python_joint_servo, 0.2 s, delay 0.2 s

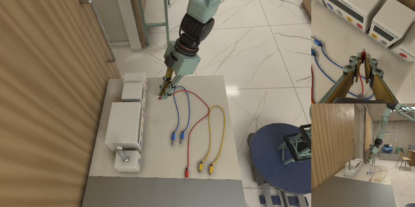R joints 23 51 118 -64 -20 24, 786 -214 83, 43 15 -89, 31 -95 -1, 11. Torso joints 295. Base. Camera 806 285 818, 3 -53 -85, -99 13 -11
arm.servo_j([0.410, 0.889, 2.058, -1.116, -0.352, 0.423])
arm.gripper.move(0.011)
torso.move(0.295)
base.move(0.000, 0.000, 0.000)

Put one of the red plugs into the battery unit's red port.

arm.servo_j([0.449, 0.921, 2.008, -0.746, -0.290, 0.324])
arm.gripper.move(0.000)
